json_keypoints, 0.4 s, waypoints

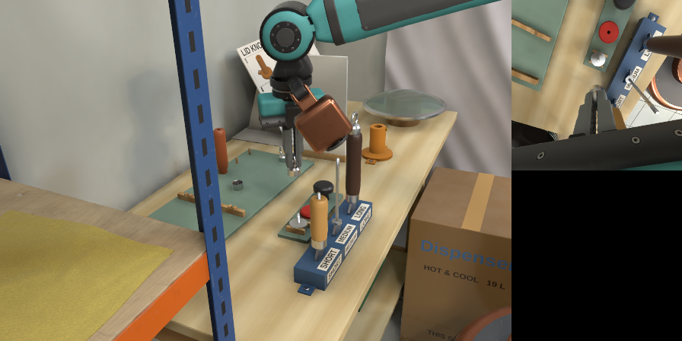R 514 305 176, 0 -1 -100, -62 -78 0, 4. Camera -19 897 545, 66 -61 -44, -70 -71 -6
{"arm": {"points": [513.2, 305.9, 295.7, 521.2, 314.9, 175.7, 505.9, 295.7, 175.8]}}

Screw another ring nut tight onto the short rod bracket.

{"arm": {"points": [427.3, 346.7, 324.0, 435.1, 353.3, 204.0, 419.6, 340.7, 203.9]}}
